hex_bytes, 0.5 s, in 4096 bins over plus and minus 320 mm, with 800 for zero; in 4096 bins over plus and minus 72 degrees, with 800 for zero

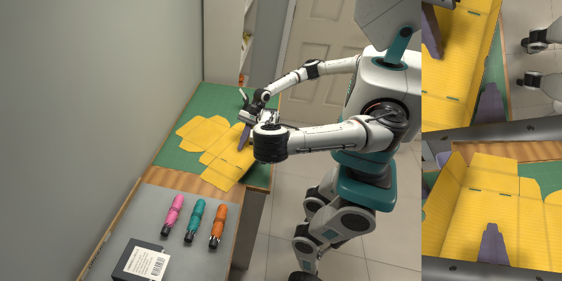R 149 832 903, -35 81 -47, -82 -2 58, 0. L 236 798 783, 9 99 13, 97 -6 -22, 0. Base. Camera 851, 1 66 75, 100 -1 0

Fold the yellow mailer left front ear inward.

800800800800800800FFF7247AE8008567A5575AFF800800800
